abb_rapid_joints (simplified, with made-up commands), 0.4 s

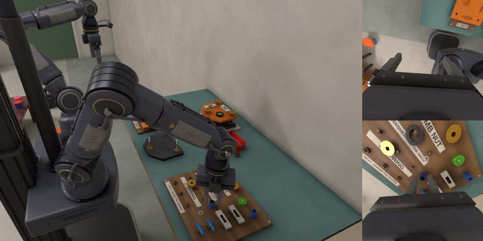R joints 30 21 8 100 -27 54 -64, 416 -397 42, 0 0 -100, 84 -55 0, 28. L joints -3 -28 -12 104 -26 99 -7, 203 381 276, 0 0 -100, 10 -100 0, 110. Torso joints 430. Base. Camera 107 -821 663, 35 77 -54, 91 -40 2
T_ROB_R: MoveAbsJ [29.7,20.6,8.2,100.5,-26.5,54.2,-64.2], v10, fine, tool0;
T_ROB_R: g_MoveTo 27.9;
T_ROB_L: MoveAbsJ [-3.2,-28.0,-12.1,104.1,-26.1,99.3,-7.3], v10, fine, tool0;
T_ROB_L: g_MoveTo 110.0;
Set_torso [429.9];
Set_base [0.0,0.0,0.0];

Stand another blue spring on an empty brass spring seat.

T_ROB_R: MoveAbsJ [30.0,22.2,7.7,101.2,-27.3,51.8,-63.8], v40, fine, tool0;
